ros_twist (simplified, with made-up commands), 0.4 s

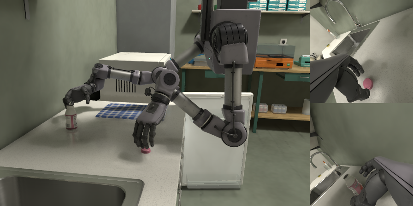R 656 103 1001, -32 88 -34, 94 34 0, 65, tips 15 6 125, 24 87 126, 5 86 125, -14 87 122, -36 87 110. L 329 378 950, -1 0 -100, -55 -84 0, 44, tips 15 -18 124, 23 -76 125, 5 -76 125, -13 -77 122, -34 -76 109. Base. Camera 259 1233 1333, 5 -96 -28, -100 -5 2

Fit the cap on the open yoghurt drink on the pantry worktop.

right_twist: {linear: {x: 0.020, y: 0.098, z: -0.041}, angular: {x: 0.01, y: 0.01, z: -0.10}}
right_gripper: {position: 0.065}
right_thumb: {thumb_x: 0.000, thumb_y: 0.002, thumb_z: 0.000}
right_index: {index_x: 0.000, index_y: 0.000, index_z: 0.000}
right_middle: {middle_x: 0.000, middle_y: 0.000, middle_z: 0.000}
right_ring: {ring_x: 0.000, ring_y: 0.000, ring_z: 0.000}
right_little: {little_x: -0.001, little_y: 0.003, little_z: -0.002}
left_twist: {linear: {x: -0.003, y: -0.003, z: -0.037}, angular: {x: 0.00, y: 0.00, z: 0.00}}
left_gripper: {position: 0.044}
left_thumb: {thumb_x: 0.000, thumb_y: 0.000, thumb_z: 0.000}
left_index: {index_x: 0.000, index_y: 0.000, index_z: 0.000}
left_middle: {middle_x: 0.000, middle_y: 0.000, middle_z: 0.000}
left_ring: {ring_x: 0.000, ring_y: 0.000, ring_z: 0.000}
left_little: {little_x: 0.000, little_y: 0.000, little_z: 0.000}
cmd_vel: {linear: {x: 0.000, y: 0.000}, angular: {z: 0.000}}
